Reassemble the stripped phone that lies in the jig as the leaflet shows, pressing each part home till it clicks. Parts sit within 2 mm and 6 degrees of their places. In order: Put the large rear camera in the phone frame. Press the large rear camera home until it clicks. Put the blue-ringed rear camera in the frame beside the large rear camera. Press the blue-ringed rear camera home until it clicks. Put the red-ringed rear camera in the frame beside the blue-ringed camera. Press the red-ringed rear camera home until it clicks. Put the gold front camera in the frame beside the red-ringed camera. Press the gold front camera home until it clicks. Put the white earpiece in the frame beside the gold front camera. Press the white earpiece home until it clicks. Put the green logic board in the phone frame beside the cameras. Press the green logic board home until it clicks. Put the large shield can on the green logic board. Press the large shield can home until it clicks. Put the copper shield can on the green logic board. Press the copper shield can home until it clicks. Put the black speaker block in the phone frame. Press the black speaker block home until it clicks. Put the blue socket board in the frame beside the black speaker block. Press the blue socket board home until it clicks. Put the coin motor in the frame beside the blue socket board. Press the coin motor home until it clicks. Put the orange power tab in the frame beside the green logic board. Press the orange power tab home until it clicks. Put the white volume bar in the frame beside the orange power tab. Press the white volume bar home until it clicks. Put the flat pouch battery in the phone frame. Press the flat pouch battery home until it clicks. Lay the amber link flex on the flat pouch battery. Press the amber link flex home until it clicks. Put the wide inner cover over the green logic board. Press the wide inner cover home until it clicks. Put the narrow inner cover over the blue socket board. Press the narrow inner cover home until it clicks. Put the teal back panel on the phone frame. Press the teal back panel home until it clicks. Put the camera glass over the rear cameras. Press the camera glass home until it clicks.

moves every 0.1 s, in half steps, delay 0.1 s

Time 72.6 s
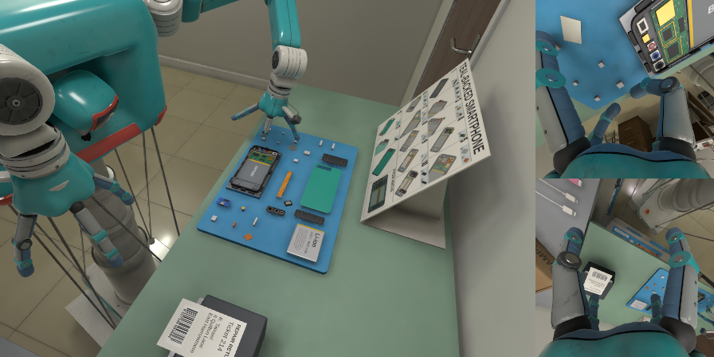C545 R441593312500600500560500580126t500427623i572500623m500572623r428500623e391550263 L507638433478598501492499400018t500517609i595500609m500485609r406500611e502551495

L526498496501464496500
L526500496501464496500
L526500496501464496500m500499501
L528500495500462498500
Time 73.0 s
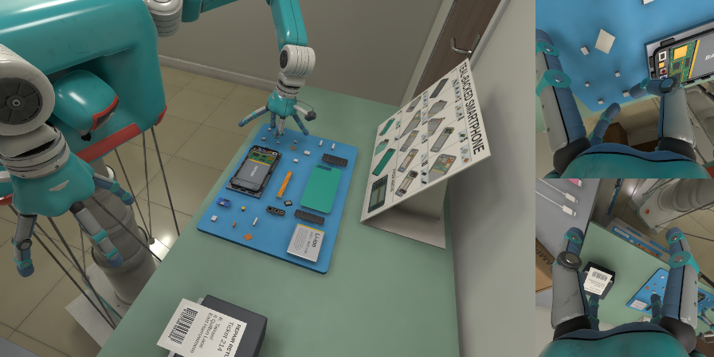C545 R441593312500600500560500580126t500427623i572500623m500572623r428500623e391550263 L513638432481598496519500402023t500518611i597500608m500482611r404500608e502551495

L526500496500464498500
L526502496501464496500
L528502495501464496500e506496490
L528504495501464496500e506498492
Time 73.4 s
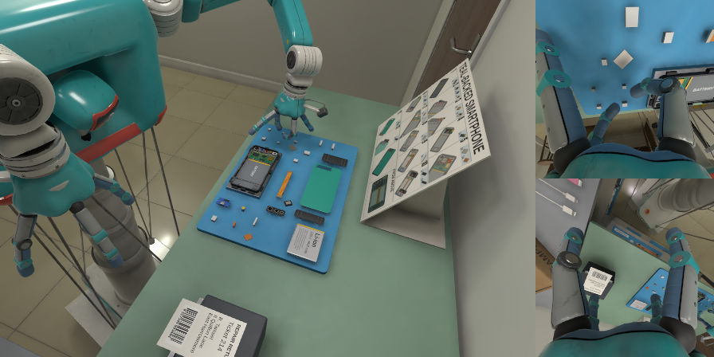C545 R441593313500600500560500580126t500427623i572500623m500572623r428500623e391550263 L520639431485599492549500413024t500519611i597500608m500481611r404500608e502551494

L526506496501464498500
L520510497501470498500
L516510496501478498500
L508506498
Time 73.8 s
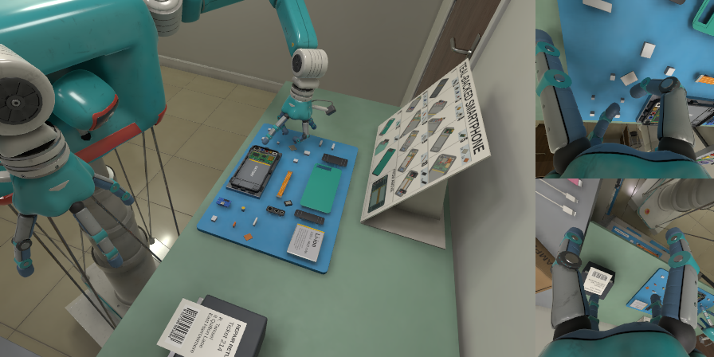C545 R441593312500600500560500580126t500427623i572500623m500572623r428500623e391550263 L525641430489599490566500425024t500519611i597500608m500481611r404500608e504553493

hold
L499498502500500500500
hold
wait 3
L500496498500510498500t500498499m500503499
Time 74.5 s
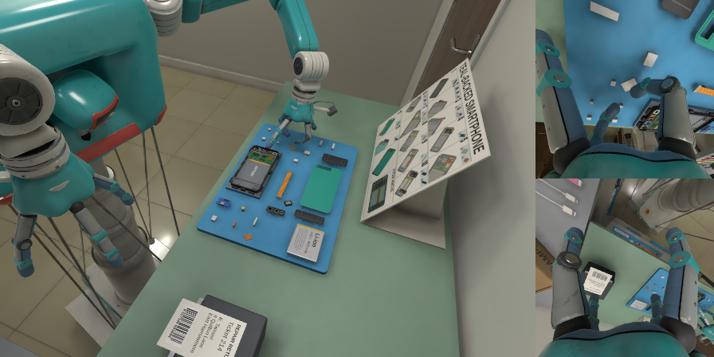C545 R441593312500600500560500580126t500427623i572500623m500572623r428500623e391550263 L525642429489599490568500427024t500519611i597500608m500481611r404500608e504553493

L500494498501522498500t500495497i498500502m500508496r503500502
L500494498501530498500t500498499i499500501m500503498r500500501
L500496498501534498500t500495498i498500502m500507496r502500502
L500498498501536498500t500502502i501500499m500497502r498500499
